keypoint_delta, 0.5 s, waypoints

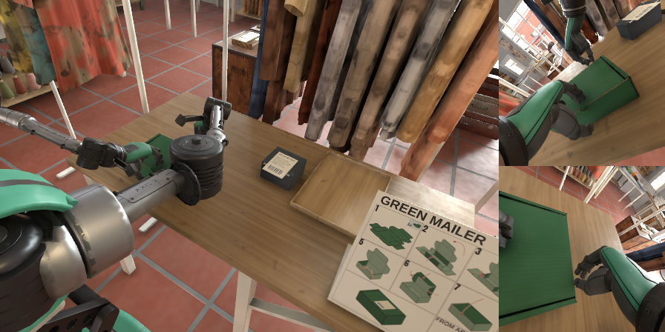R -110 624 785, 3 100 -6, -44 7 89, 4, tips 15 37 125, 24 56 125, 6 56 125, -10 40 66, -22 39 60. L -260 634 669, 12 97 22, -49 25 -84, 52, tips 15 -13 124, 24 -80 125, 6 -80 125, -10 -41 66, -22 -40 59. Base. Camera 714, 5 66 75, 100 -7 0

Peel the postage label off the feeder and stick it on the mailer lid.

R515468472509502493494499546t500486500i500513500m500513500r500500500l501500499 L498467529499494513486512464t500487500i500514500m500514500r500500500l500500500 B500500500
